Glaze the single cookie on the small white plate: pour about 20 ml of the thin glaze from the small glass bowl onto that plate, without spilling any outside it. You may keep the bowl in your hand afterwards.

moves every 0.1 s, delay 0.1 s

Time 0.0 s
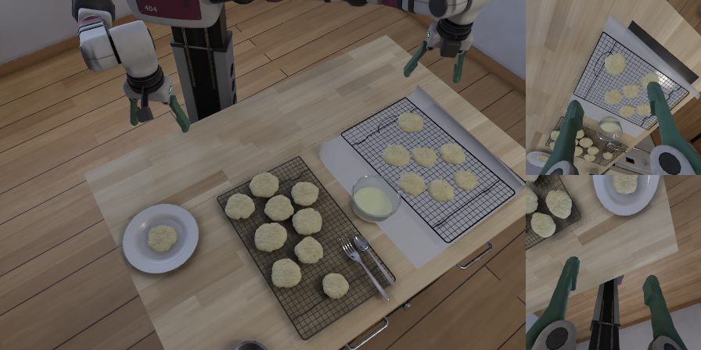C557 R448673394500600500402500517100e413634441 L605673431500600500598500483100e560639469

hold
R499500499 L499500499500501500500
R497499497499500499500 L499501497500503499500
R493498494499501498500 L498503493500506498500
R489498491498501497500 L496505490500509498500
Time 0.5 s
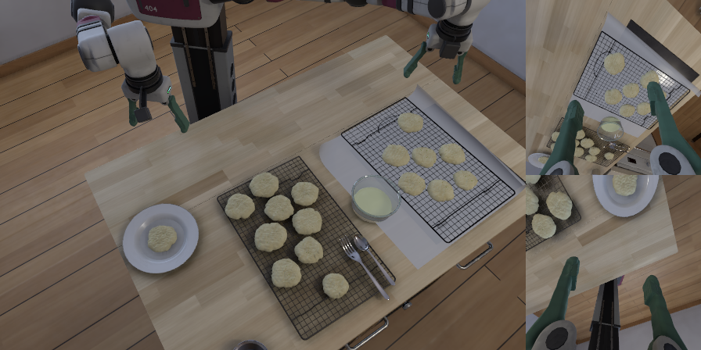C557 R447673393501600499402501517100e413634441 L605674430501600500598499479100e560639469

R485497488497501497500 L494507487499512497500
R481497485496501496500 L493508484499515496500
R477496483495502496500 L493508483499516496500
R474496482495502496500 L492509481499517496500
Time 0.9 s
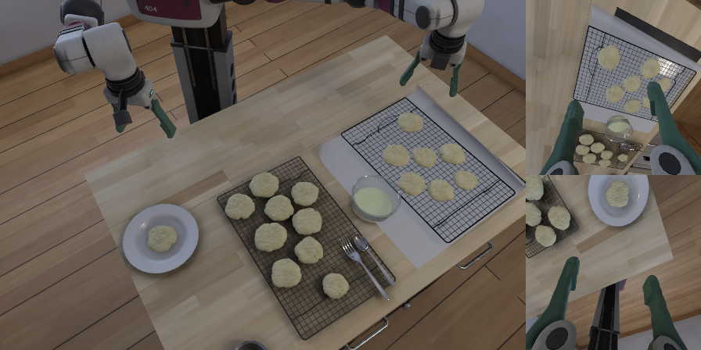C557 R440672387506600494402507519100e407637439 L603677424506600499592494461100e561640470

R470497482495502496500 L492510481499517496500
R467497482494503496500 L492510482499517496500
R463497482493503496500 L491510483498517495500
R461498483493503497500 L490510483498517495500
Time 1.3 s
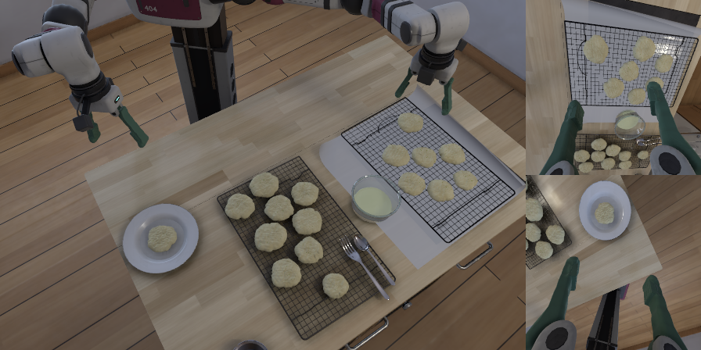C557 R426670379512598485404515522100e397641437 L599682416511599495578488438100e561644469

R460498486493503498500 L490509484498517496500
R459499488493503499500 L490509484498517496492
R459500490493503500500 L490510485498517495500
R459500492493503501500 L489510484498517495483
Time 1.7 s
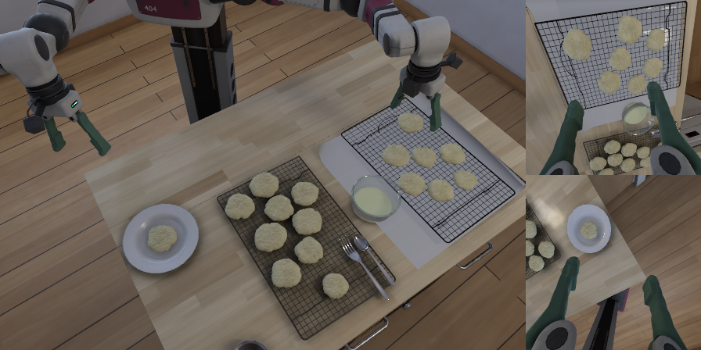C557 R408670373514596474405520524100e384646436 L595686409516598489558481421100e562646470

R460500494493502502500 L489509485498517495500
R462500496494502502500 L488509486497517496481
R465500498495502502500 L488510487498517496500
R469500499495502502500 L488509486498517495489
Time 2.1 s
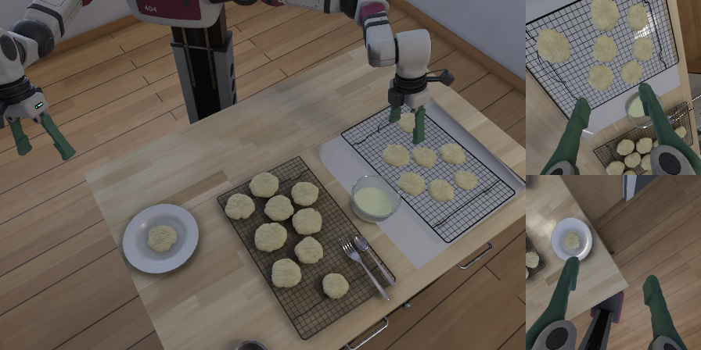C557 R391670371511593465406521525100e373651438 L589691402520596481534476409075e562649472

R474501500496502502500 L488510486497517495500
R479501500497502502500 L488510488497517495487
R484500501498501502500 L487510488497517496500
R489500501 L487510488497517496488
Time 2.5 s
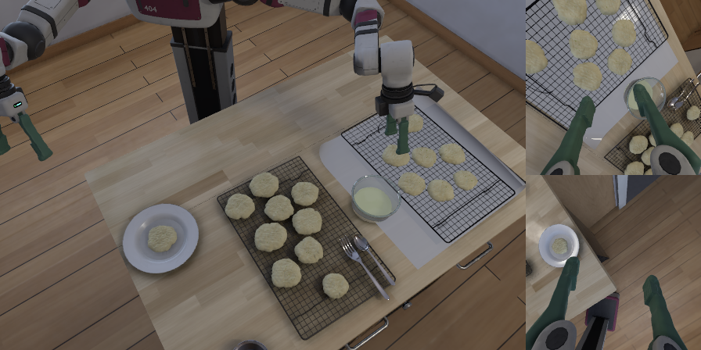C557 R379670371507591459406519527100e365655441 L583695396521594471504470405058e562653473

R495500501499500501500 L487510489497517495500
L487511490497517495488
R500500500 L488510492497515496500
L489508494498512497500
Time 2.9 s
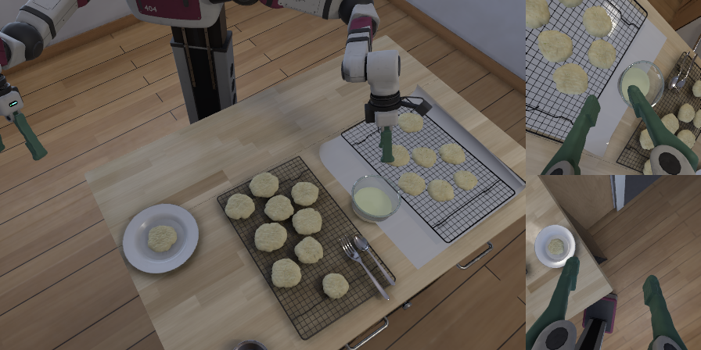C557 R378670371506591458405519526100e364655442 L578700392520591464481467408043e562656474

L492506495498509498500
L495504496498506498500
L497502498499503499500
hold
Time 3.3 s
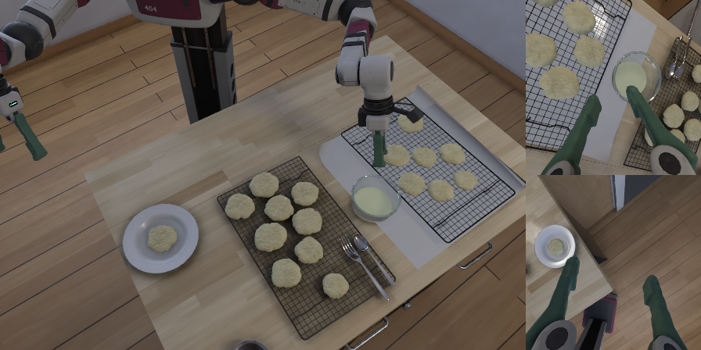C557 R378670371506591458405519526100e364655442 L575702390518589459468466412042e562659475

hold
L500501500500500500490
L499504499
L499508498
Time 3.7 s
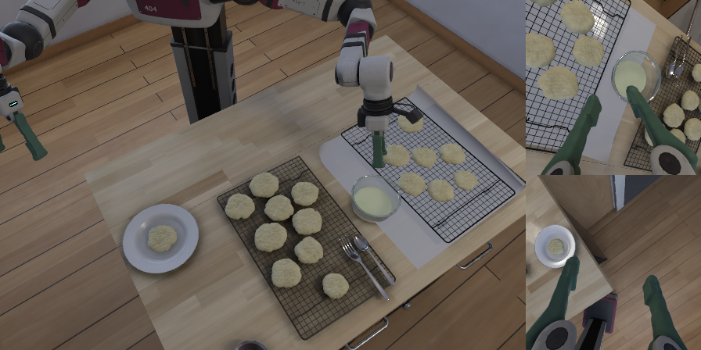C557 R378670371506591458405519526100e364655442 L575702390518589459468466412042e562659475

L500514495
L500520492500500500482
L501523491
L503523491
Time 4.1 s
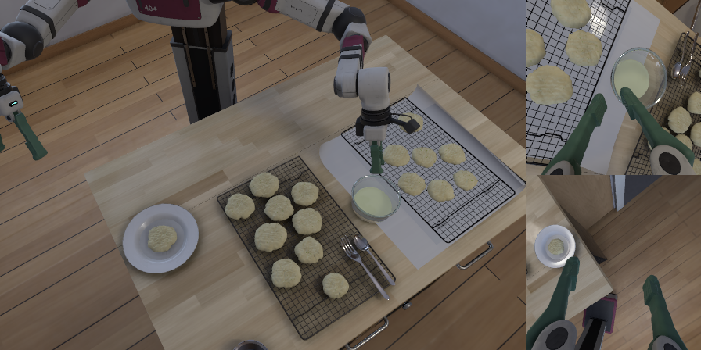C557 R378670371506591458405519526100e364655442 L575711387517590459468466412022e559671471

L503520491
L502516493500500499478
L502512495
L501509496
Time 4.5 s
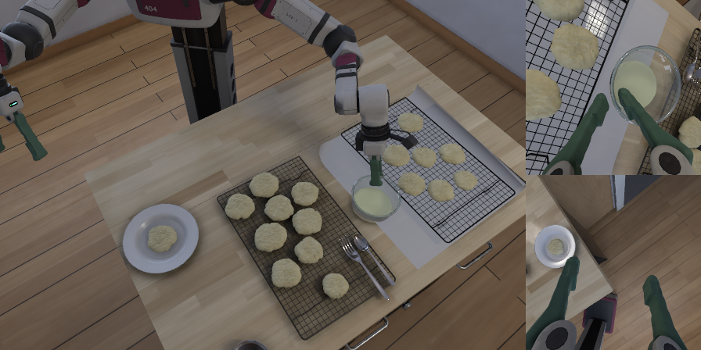C557 R378670371506591458405519526100e364655442 L576718384518590459468466412014e555677467

hold
L500503500
hold
hold
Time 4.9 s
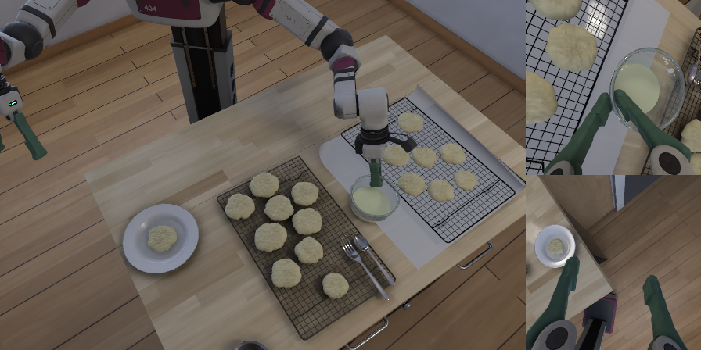C557 R378670371506591458405519526100e364655442 L576719383518589459468466412005e553679466

L500499500
L500494500
L498485500
L495476501
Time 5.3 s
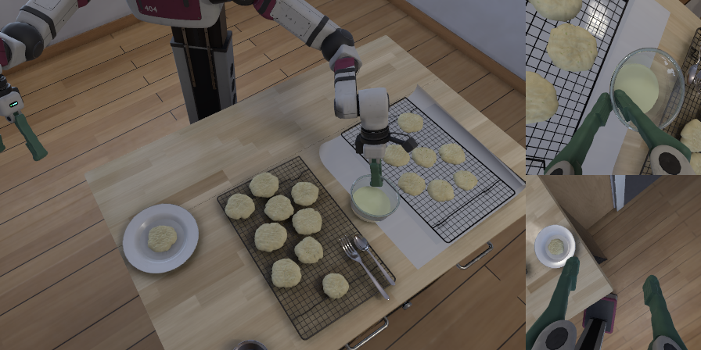C557 R378670371506591458405519526100e364655442 L576718383518590460468467411004e553679465

L488471503
L483470504
L482476503
L482483502499500501500
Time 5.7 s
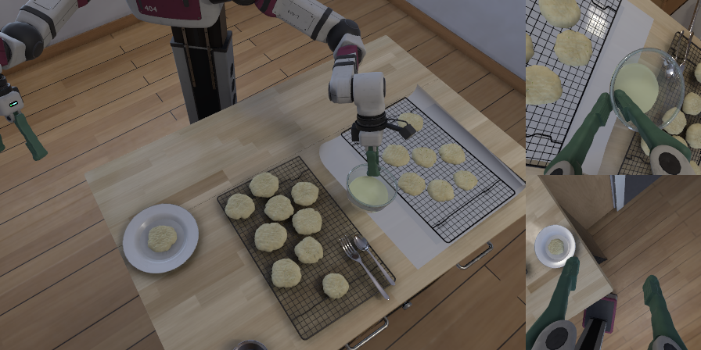C557 R378670371506591458405519526100e364655442 L571706384519589459468467411004e556672466

L485489502
L490494502
L495497501
hold
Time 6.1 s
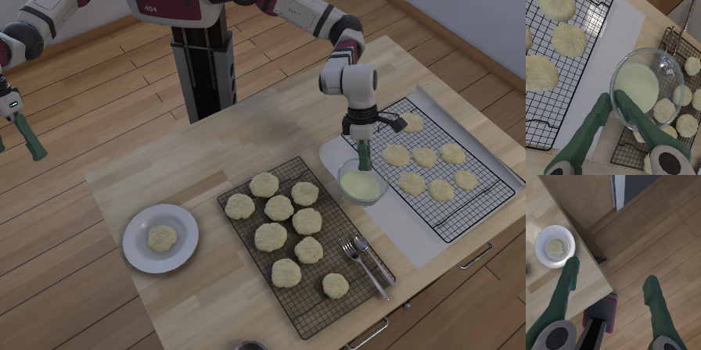C557 R378670371506591458405519526100e364655442 L565703385518590459468466411004e558670467

hold
L497498499499502500500
L495498497499504500500
L489498495499507500500
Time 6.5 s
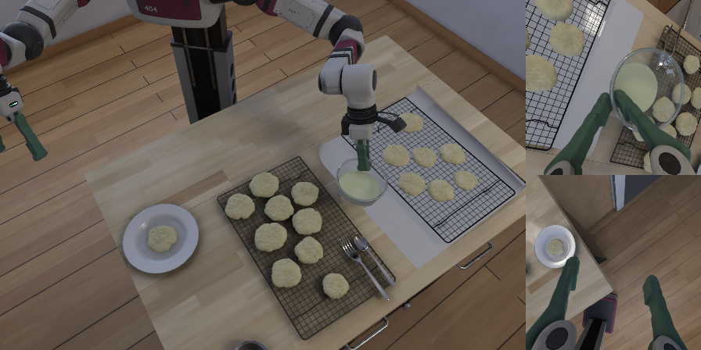C557 R378670371506591458405519526100e364655442 L565703384517589459466466412004e558670467

L481499493499510500500
L470498489499513499500
L461498485500515499500
L453498482500516500500
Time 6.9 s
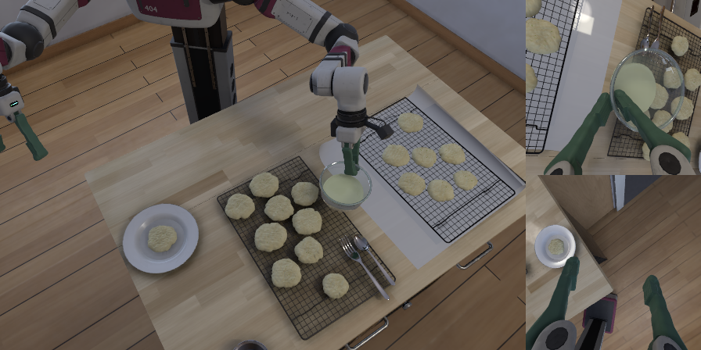C557 R378670371506591458405518526100e364655442 L555702380511589456452466419004e555673464

L449497481500517500500
L448497482500516500500
L448498482499515500500
L448498483499514500500
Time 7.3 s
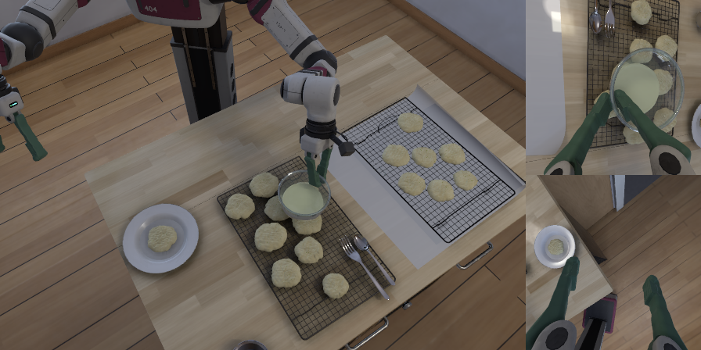C557 R378670371506591458405518527100e364655442 L530702371500590456431468435004e537685448

L447498483499514501500
L447500483499513501500
L448502483499513501500
L449504483499513501500
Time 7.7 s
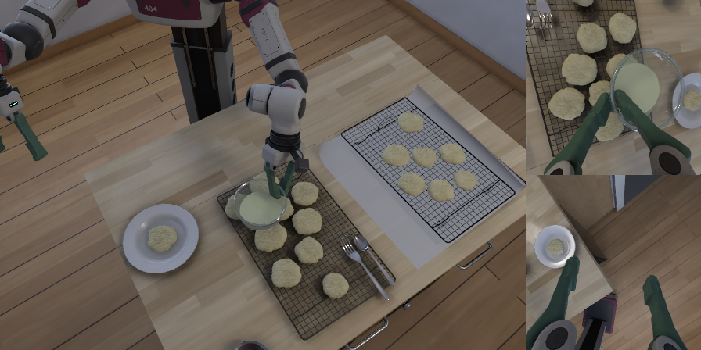C557 R378670371506591458405518526100e364655442 L510703364492590457421468448004e522689439

L449505482499514500500
L450505481499515498500
L453503481499515497500
L461498483499514493500
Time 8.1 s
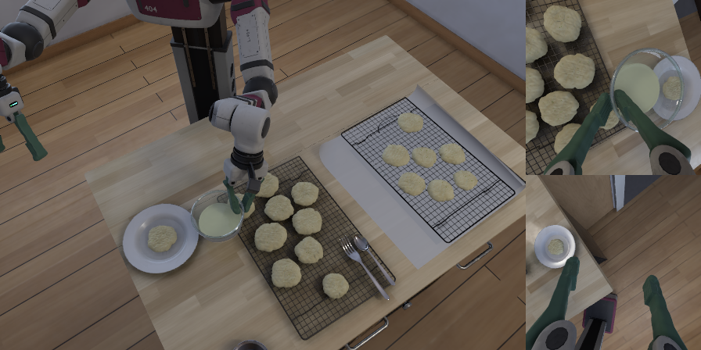C557 R378670371506591458405518526100e364655442 L488705356485590460410470467004e502688432

L469493485499513489500
L477491487499511487500
L483490490498509485500
L487489492497508484500
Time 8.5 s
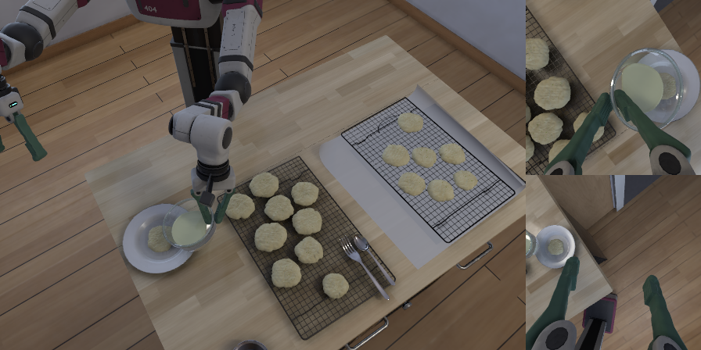C557 R378670371506591458405519526100e364655442 L475704350495592462402488484004e486679426

L490489493497507484500
L493490495497505484500
L494491497496504484500
L495492499496503485500
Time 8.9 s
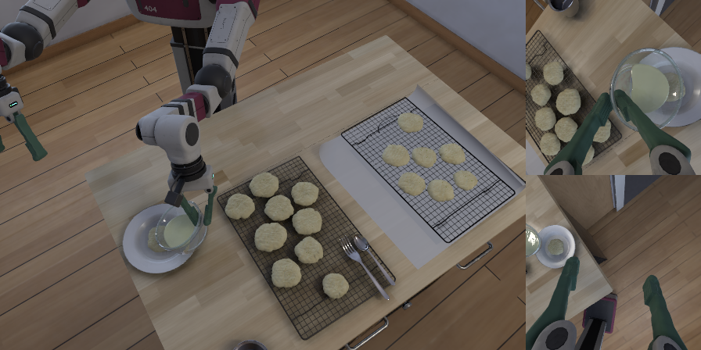C557 R378670371506591458405519526100e364655442 L471700347515590458401513494004e474673425

L495493500497502486500
L495494500497502488500
L496495501497501490500
L497496501498500493500
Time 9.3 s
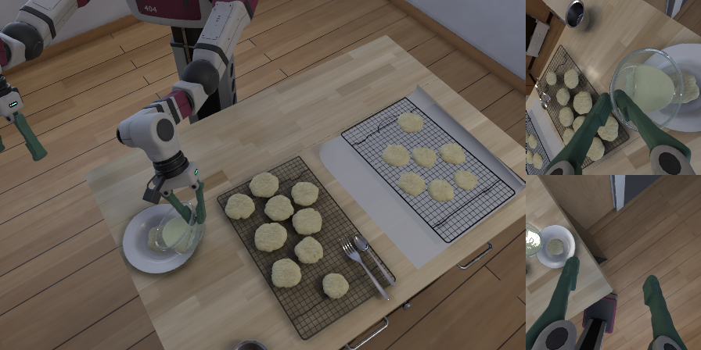C557 R378670371506591458405519526100e364655442 L468697346532583453406534496004e467671427

L497497501499500496500
hold
L500498501
L500498501500500500500
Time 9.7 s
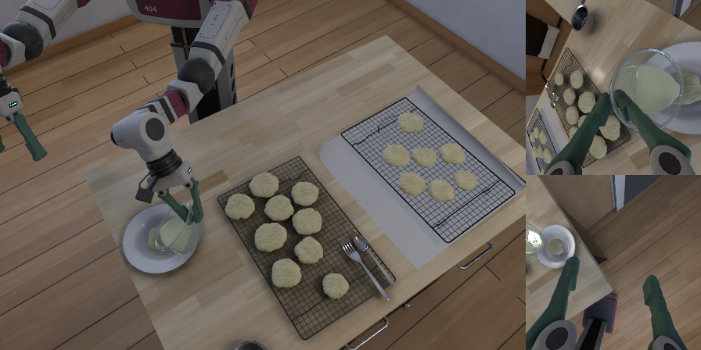C557 R378670371506591458405519526100e364655442 L467697346536580452408539496004e464670428

hold
hold
hold
hold
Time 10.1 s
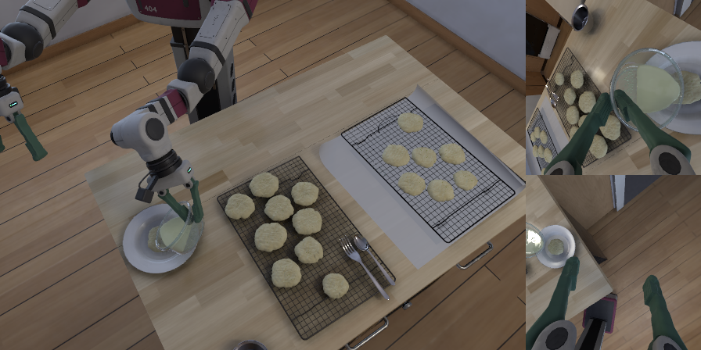C557 R378670371506591458405519526100e364655442 L467697346537580452408540496004e464670428

hold
hold
hold
hold
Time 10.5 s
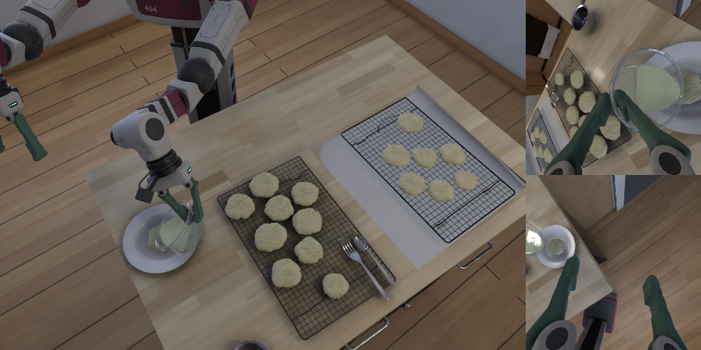C557 R378670371506591458405519526100e364655442 L467697346537580452408539496004e464670428

hold
hold
L499498501499500498500
L498497500499500496500
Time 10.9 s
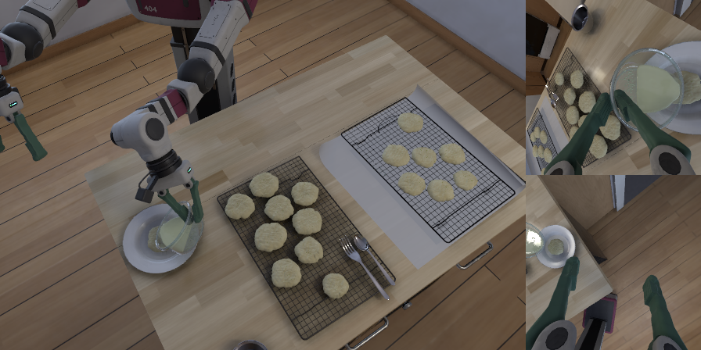C557 R378670371506591458405519526100e364655442 L467697346538579452409541495004e464670428

L497496500499500495500
L497496500499500495500
L497496500498500495500
L498496500498500496500
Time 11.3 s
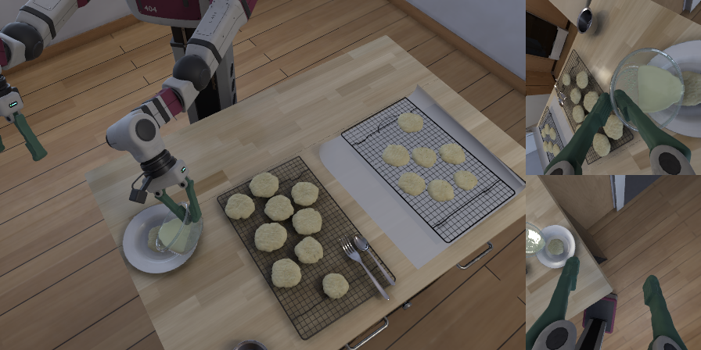C557 R378670371506591458405519526100e364655442 L466696346544575451412548494004e461668429

L498497501499500497500
L498497501499500497500
L497498501499500497500
L497498501499500497500
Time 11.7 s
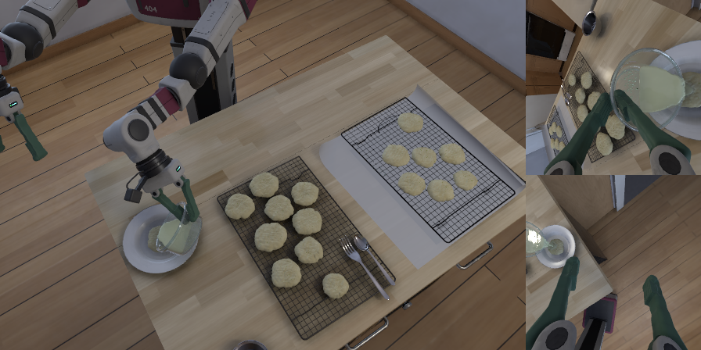C557 R378670371506591458405519526100e364655442 L466695346548572450415553494004e459667429

L498498501499501498500
L499498501500501498500
L499499501500500499500
L499498501499499499500
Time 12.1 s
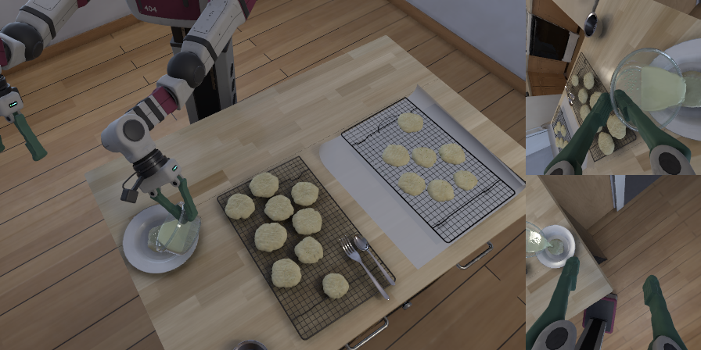C557 R378670371506591458405519526100e364655442 L465695346550570449417555494004e459667429

hold
hold
hold
hold
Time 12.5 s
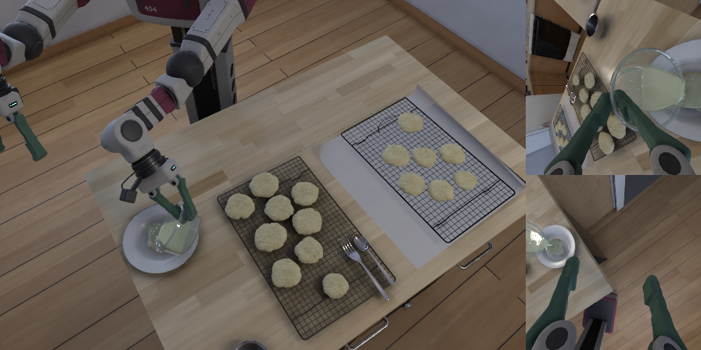C557 R378670371506591458405519526100e364655442 L465695346551569449417556493004e458666429

hold
hold
hold
hold
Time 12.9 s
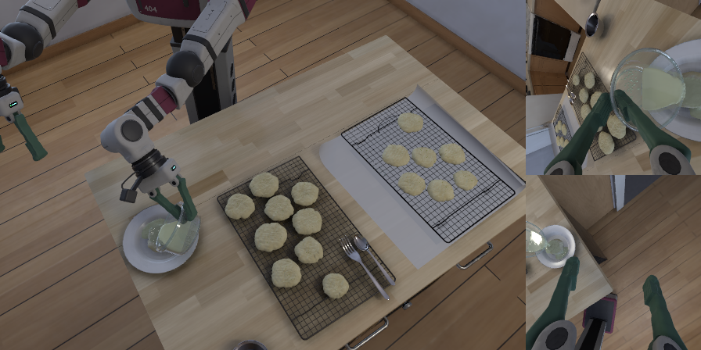C557 R378670371506591458405519526100e364655442 L465695346551569449417556493004e458666430

L501499501500500502500
L503500500501500505500
L506502499502500509500
L508502499502500513500
